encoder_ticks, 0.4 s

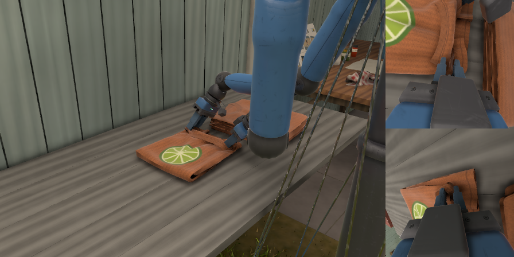R joints -4 17 68 27 -63 1, 608 -89 41, 34 43 -83, 0 -89 -46, 21. L joints -58 0 87 -35 -65 68, 413 -90 44, 64 -4 -76, 0 -100 5, 21. Torso joints 766. Base. Camera -303 861 652, 63 -65 -42, -72 -69 0
2004,2238,2823,2355,1326,2060,21,1393,2047,3041,1649,1304,2816,21,766,0,0,2048

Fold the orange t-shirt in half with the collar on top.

2012,2233,2844,2333,1306,2062,24,1397,2042,3052,1671,1338,2836,23,766,0,0,2048
